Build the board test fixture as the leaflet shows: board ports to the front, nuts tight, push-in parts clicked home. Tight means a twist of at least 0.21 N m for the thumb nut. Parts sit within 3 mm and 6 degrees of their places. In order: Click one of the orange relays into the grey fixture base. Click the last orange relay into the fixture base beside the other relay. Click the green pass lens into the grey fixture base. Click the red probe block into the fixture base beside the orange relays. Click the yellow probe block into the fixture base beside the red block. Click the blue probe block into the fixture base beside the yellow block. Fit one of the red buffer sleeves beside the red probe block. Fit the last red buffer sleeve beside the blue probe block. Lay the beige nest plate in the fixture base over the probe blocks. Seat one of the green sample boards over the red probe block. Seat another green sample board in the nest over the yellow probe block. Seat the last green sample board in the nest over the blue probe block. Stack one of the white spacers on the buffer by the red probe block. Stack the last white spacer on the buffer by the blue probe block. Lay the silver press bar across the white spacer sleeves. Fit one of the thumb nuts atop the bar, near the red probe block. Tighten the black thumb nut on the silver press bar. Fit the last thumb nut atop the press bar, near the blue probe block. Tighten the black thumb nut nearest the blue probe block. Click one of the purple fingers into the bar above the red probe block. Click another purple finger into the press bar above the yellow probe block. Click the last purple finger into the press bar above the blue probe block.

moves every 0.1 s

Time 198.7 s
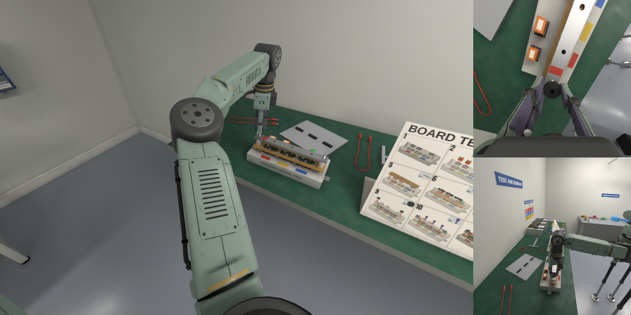C541 R522599405500600501480501402029e480551325 E523541

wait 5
R501500500
hold
hold
hold
R502502500
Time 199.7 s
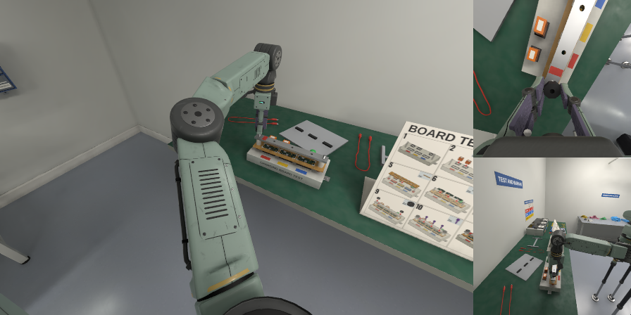C541 R522599405500600501480501402029e480551325 E523541

R503505501
R503506501
R501506500
R500505500
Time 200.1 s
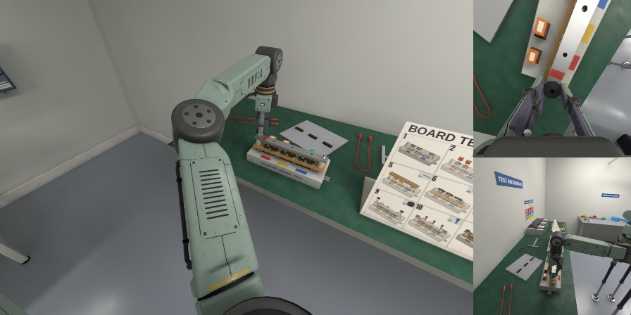C541 R523601405500600501480501402029e481552326 E523541

R499506500
R499508500
R499510500
hold
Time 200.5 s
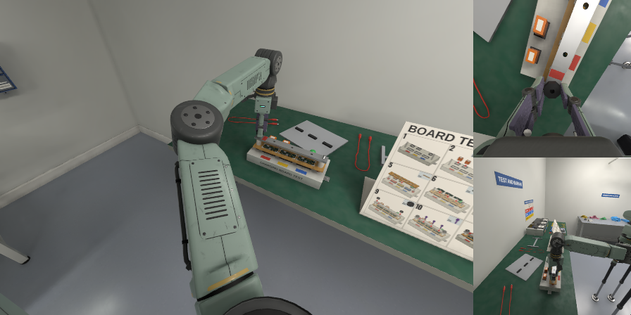C541 R523603405500600501480501402029e480553326 E523541

hold
R501501500
hold
R501501500500504500500
R501501500500522500500
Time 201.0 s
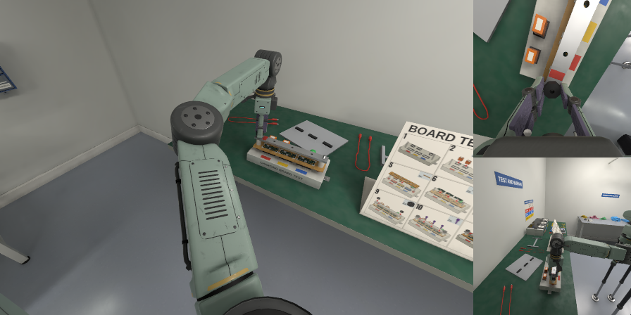C541 R523603405500600500478500402029e480553326 E523541

R501502500500542500500
R501502500500554500500
R501502501500556500500
R501502501500556501500
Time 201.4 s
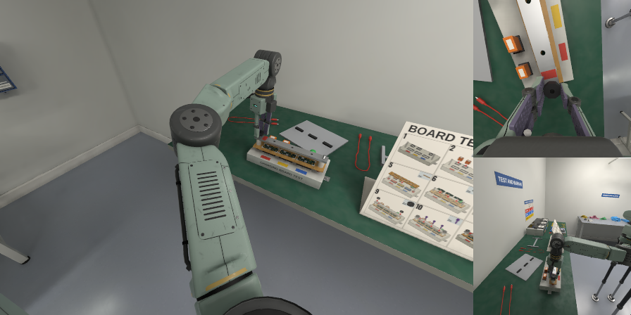C541 R522603405500600500421500439029e479555327 E523541

R501501501500555501500
R501501501500555500500
R502501501500556500500
R502502501500556501500
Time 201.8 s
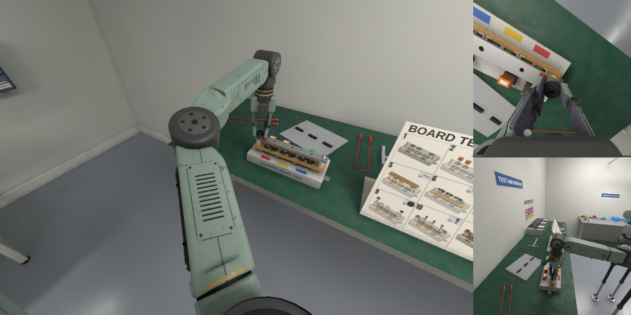C541 R522603405500600500401500513029e479557327 E523541

R502502502500556501500
R502502501500556501500
R503502501500556500500
R503502501500556500500
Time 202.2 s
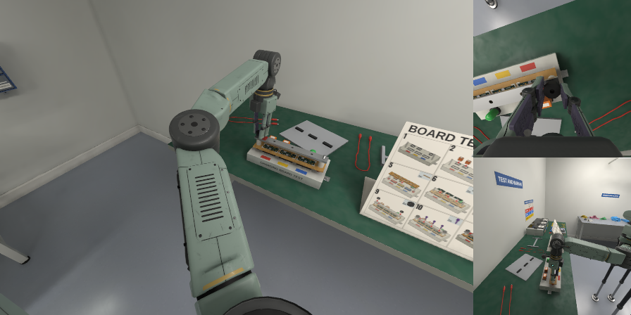C541 R522603405500600500441500581029e479558327 E523541

R503502501500556500500
R503502501500555500500
R503501500500557500500
R503501500500557500500
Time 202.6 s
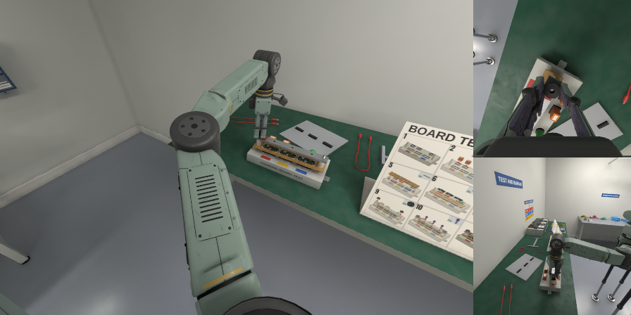C541 R522603405500600500517500599029e479559328 E523541

R503501500500557500500
R503501499500555500500
R503502499500557500500
R503502499500556500500
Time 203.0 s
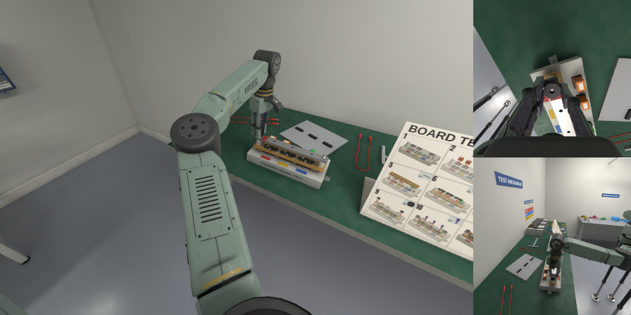C541 R522603405500600500583500555029e479560328 E523541

R503502499500556500500
R502502499500556500500
R502502498500552500500
R502501498500537500500
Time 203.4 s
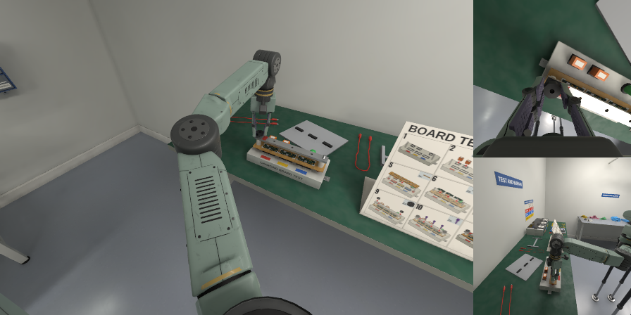C541 R522603406500600501598500481029e479561328 E523541

R501502498500520500510
R501501499500508500509
hold
hold
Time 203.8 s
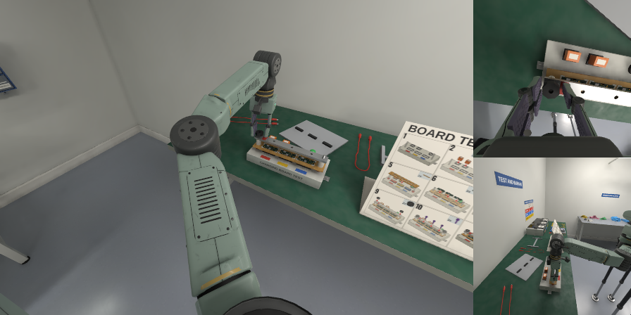C541 R523604405500600500593500463038e479562328 E523541

R500500500500496500500
R500500500500477500500
R500500500500456500500
R500500500500446500500
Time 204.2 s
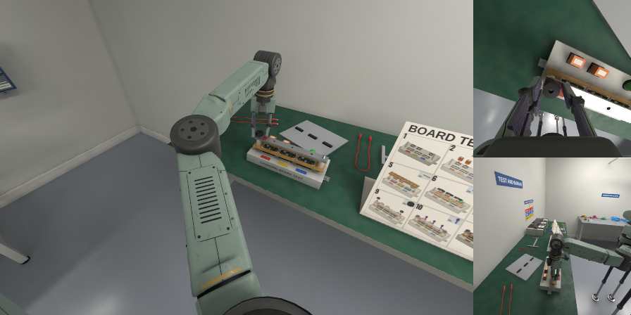C541 R523604405500600500600500495038e479561328 E523541

R500500500500443500500
R500500500500442500500
R500500500500443500500
R500500500500442500500
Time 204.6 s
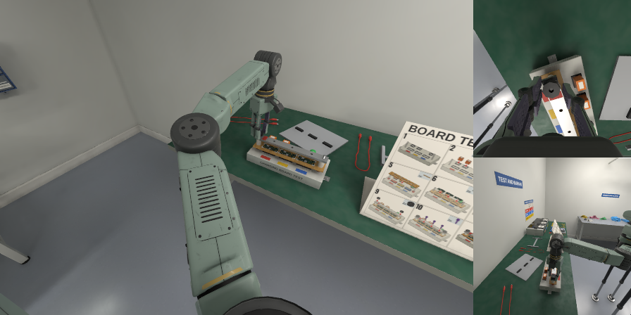C541 R523604405500600500571500570038e479560328 E523541

R500500500500442500500
R500500500501442500500
R500500500501443500500
R500500500500444499500
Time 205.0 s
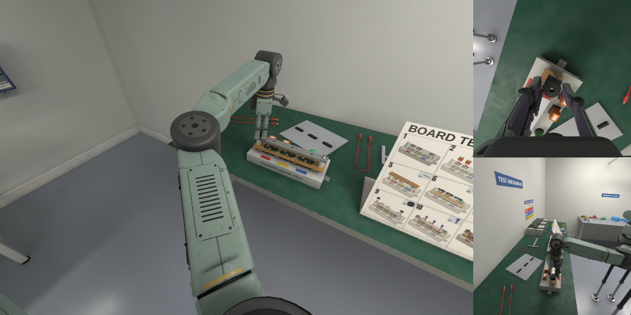C541 R523604405499600501496499600038e479559327 E523541

R500500500500442499500
R500500500500442500500
R500500500500443500500
R500500500501444500500
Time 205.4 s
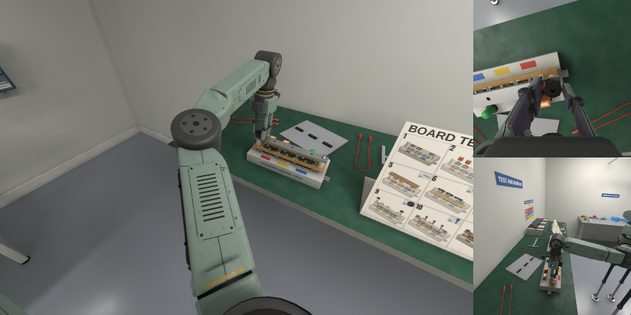C541 R523604405500600500423500564038e480557327 E523541

R499500500501443500500
R499500500500443499500
R500500500500443499500
R500500500500442500500
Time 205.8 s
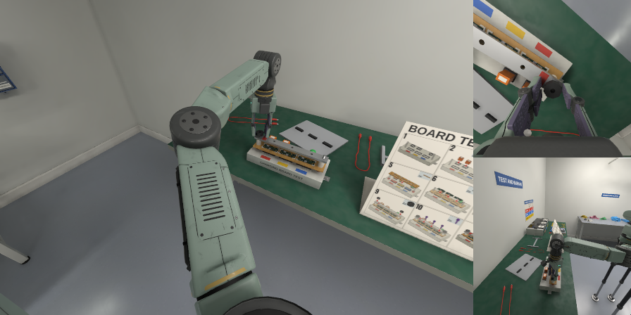C541 R522604405500600501401500486038e479556327 E523541

R501500499500442500500
R500500500500442500500
R500499500500443500500
R500500500500443499500
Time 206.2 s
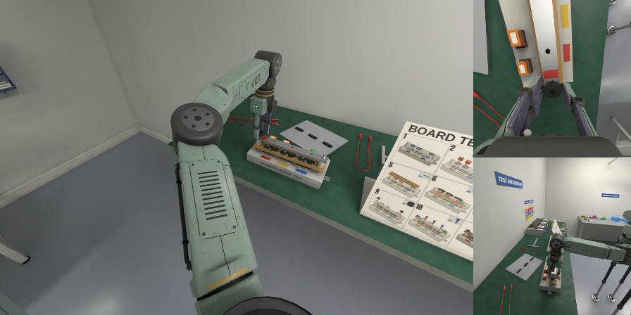C541 R522604405499600500445500417038e480554326 E523541

R500500500500443500500e500500500
R499500500500443500500
R500500500500447500500
R500500500500462500500
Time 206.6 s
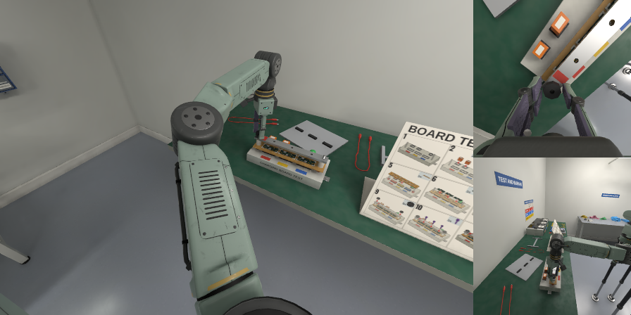C541 R522604405500600500522500402038e480553326 E523541

R501500500500480500500
R500500500500493500500
hold
hold
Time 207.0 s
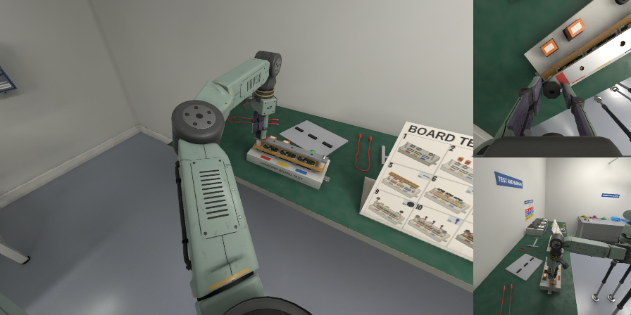C541 R522604405500600500540500408038e480553326 E523541

hold
R500500500500500500462
hold
hold
hold
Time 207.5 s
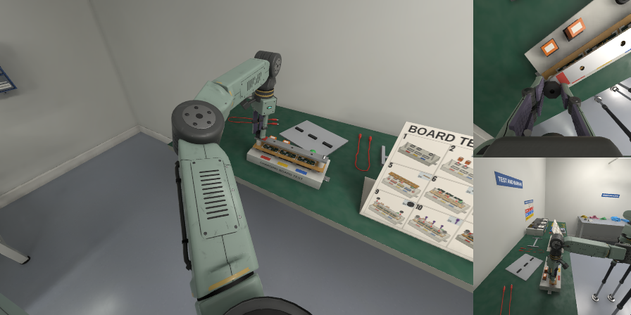C541 R522604405500600500540500408029e480553326 E523541

hold
hold
hold
hold
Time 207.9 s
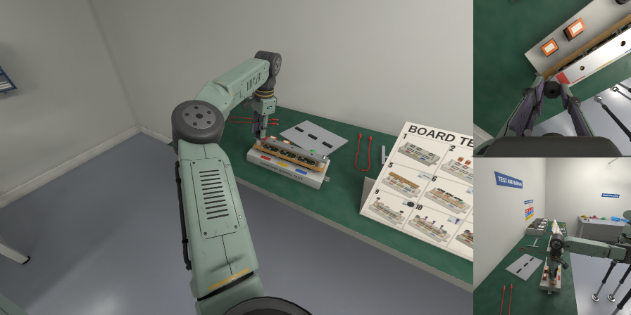C541 R522604405500600500540500408029e480553326 E523541

R501500500500513500500
R501500500500535500500
R500500500500551500500
R500500500500556500500
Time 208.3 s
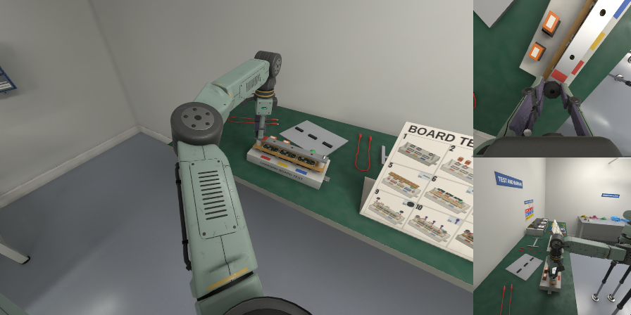C541 R522604405500600500487500401029e480554326 E523541

R500500500500558500500
R501500500500556500500
R501500500500557500500
R501500500500558500500
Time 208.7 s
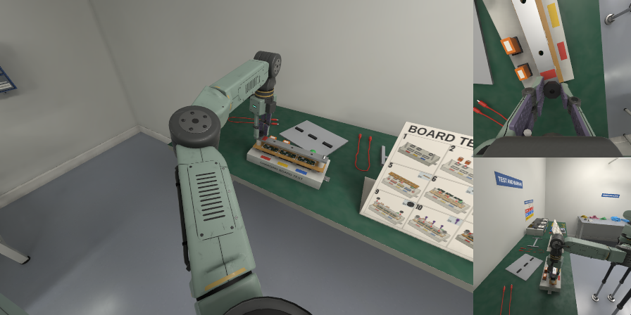C541 R522604405500600500418500442029e479556327 E523541

R501500501500557501500
R501500501500558501500
R501500501500557501500
R501500501500557501500
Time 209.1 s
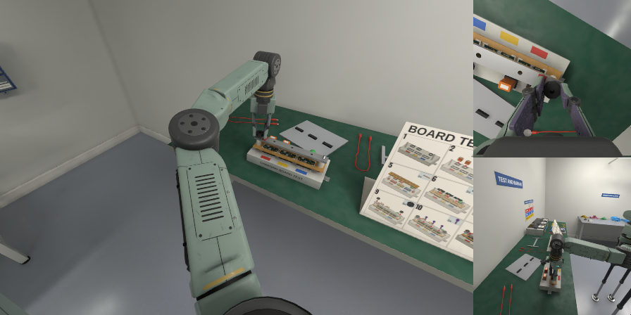C541 R522604405500600500402500522029e479557327 E523541

R501500501500557501500
R502500501500558501500
R502500501500558500500
R502500501500558500500
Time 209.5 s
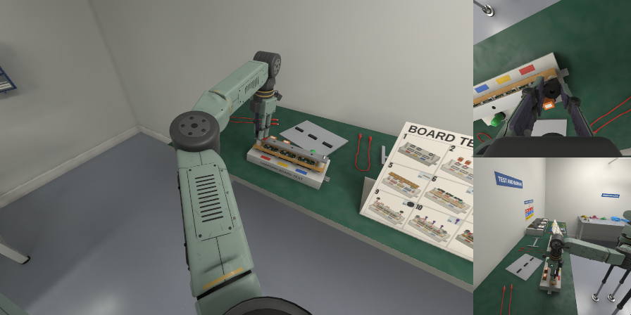C541 R522604405500600500451500587029e479559327 E523541

R502500501500558500500
R502500500500558500500
R502500500500558500500
R502500500500557500500
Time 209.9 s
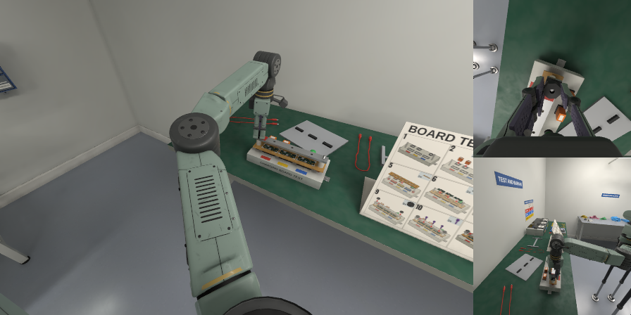C541 R522604405500600500531500595029e479560328 E523541

R502500500500558500500
R502500500500558500500
R502500499500558500500
R502500499500558500500
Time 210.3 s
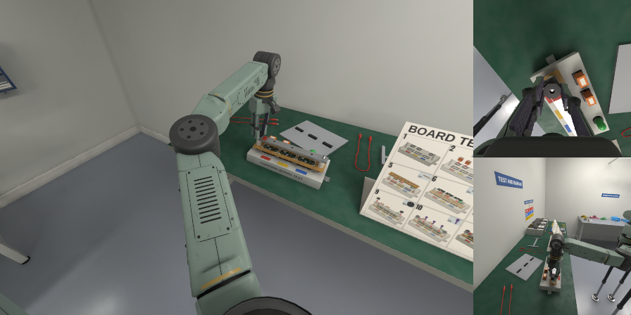C541 R522604405500600501592500540029e479561328 E523541

R502500499500557500500
R502500499500557501500
R502500499500548501500
R501500499500529501500
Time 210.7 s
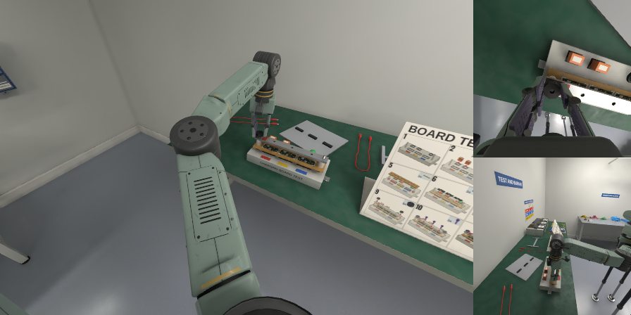C541 R522604405500600500595500469029e479562328 E523541

R501500499500513501510
R501500499500504500509
hold
hold
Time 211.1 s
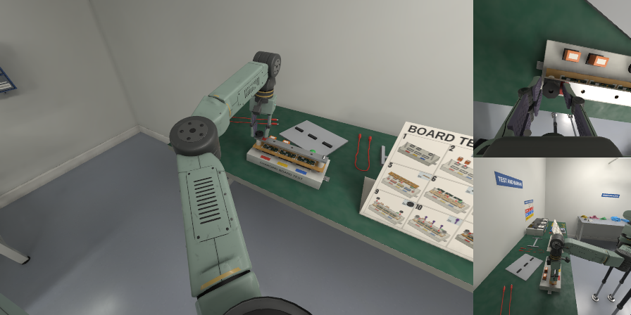C541 R522604405500600500593500463038e478562328 E523541

hold
hold
R500500500500487501500
R500500500500465500500
R500500500500449500500
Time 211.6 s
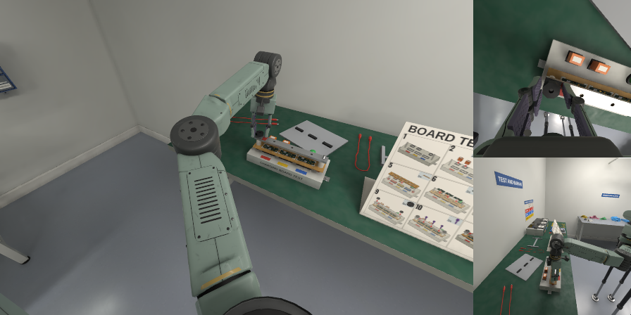C541 R523604405500600500599500485038e479562328 E523541

R500500500500444500500
R500500500500444500500
R500500500500444500500
R500500500500442500500
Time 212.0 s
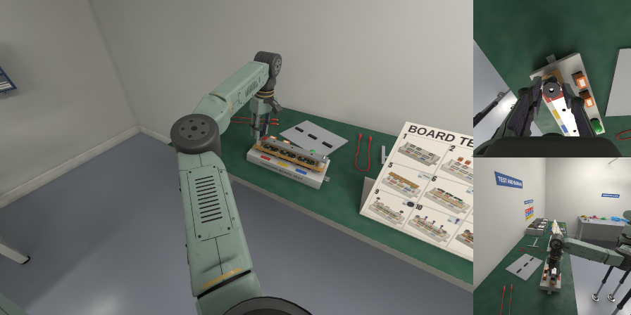C541 R522604405499600500578500563038e479561328 E523541

R500500500501443499500
R500500500501443499500
R499500500500442500500
R500500500500444500500
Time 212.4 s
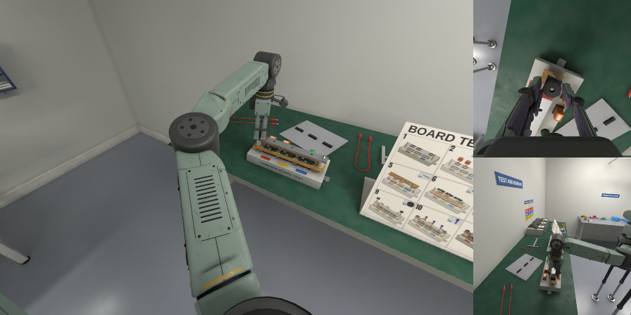C541 R522604405500600500505500600038e479560328 E523541

R501500500500443500500
R500499500500443500500
R500500500500443500500
R500500500501443500500
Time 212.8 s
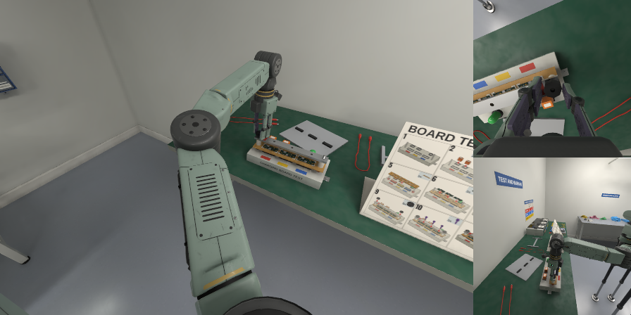C541 R523604405499600500430499572038e479558327 E523541

R500500500501442499500
R500499500500443499500
R500500500500444500500
R500500500500444500500
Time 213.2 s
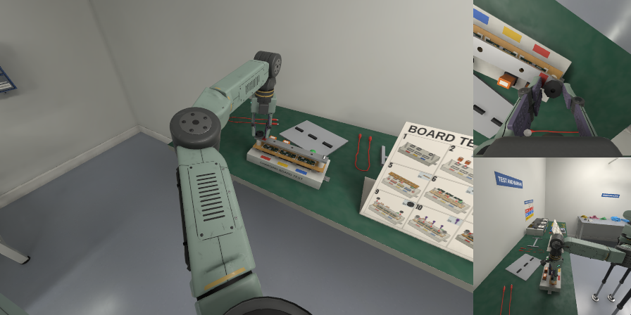C541 R523604405500600500400500496038e479556327 E523541

R500500500500443500500
R499500500500442500500
R500500500500442500500
R500500500501443500500
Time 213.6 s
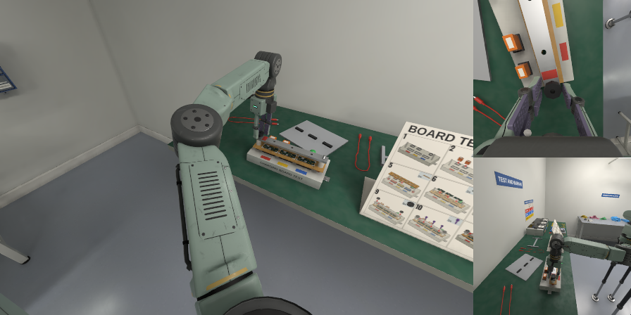C541 R522604405499600500436500423038e480555326 E523541

R500500500501443499500
R500500500500443499500e499499499
R500500500500444500500
R501500500500453500500
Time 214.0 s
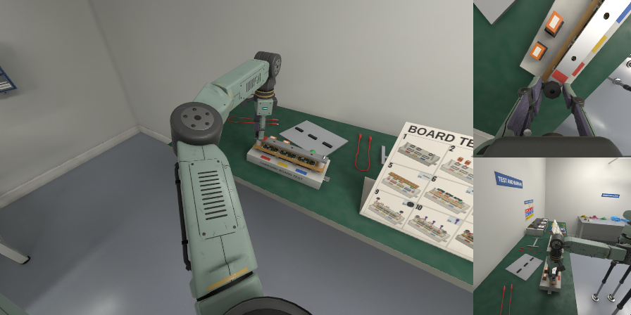C541 R522604405500600501514501401038e480553326 E523541

R500500500500472500500
R500500500500488500500
R500500500
hold
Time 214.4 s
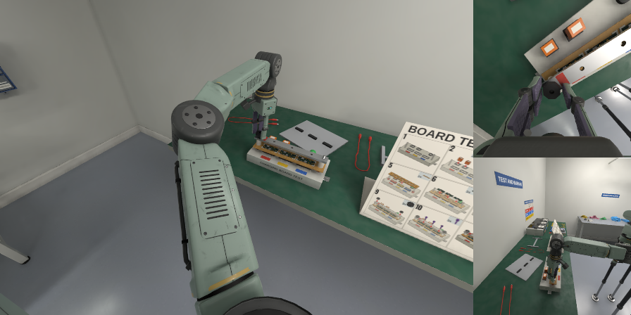C541 R523604405499600500540501408038e480553326 E523541

hold
R500500500500500499462
hold
R500500500500500500500
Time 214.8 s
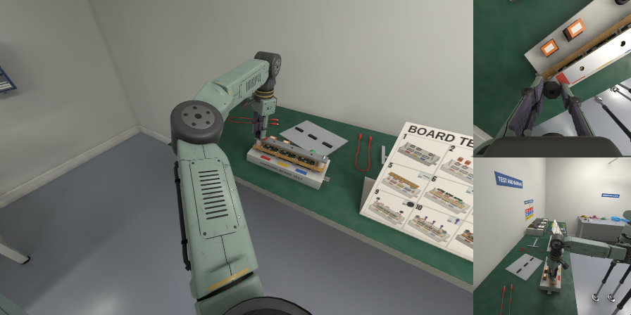C541 R523604405500600501540500408030e480553326 E523541

R500500500
hold
hold
hold
